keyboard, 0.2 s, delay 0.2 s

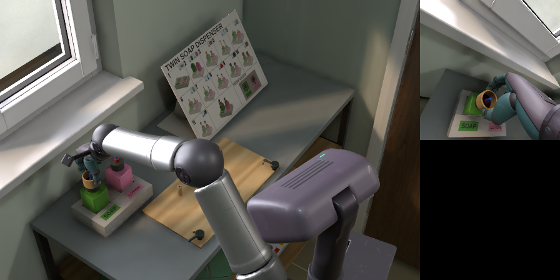R -341 1196 1182, -2 100 -2, -59 1 81, 39, tips 12 19 124, 24 73 125, 7 73 125, -10 43 56, -22 41 51. Base. Camera 1354, -1 67 74, 100 1 0

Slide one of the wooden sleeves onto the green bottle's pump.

> f7 x15
